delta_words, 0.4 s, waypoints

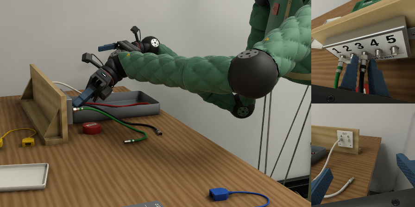R -188 317 1986, -80 7 -60, -59 -26 76, 110. L -232 372 1396, -60 47 -65, -30 62 73, 17. Camera 452, 0 25 97, 100 0 0

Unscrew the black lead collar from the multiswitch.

R right 0 tipaway 0 L left 6 up 1 near 1 tipnear 20 ccw 1 tipright 9
